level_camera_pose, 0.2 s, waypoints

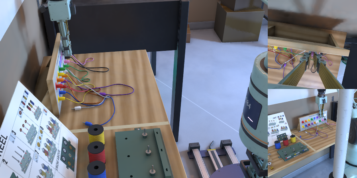R -313 630 1268, 1 100 0, -12 0 99, 11. Base. Camera 766, -1 56 83, 100 2 0
R422658567501600500488500599011 B500500500

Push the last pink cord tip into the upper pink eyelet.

R421658567500600500488500599000
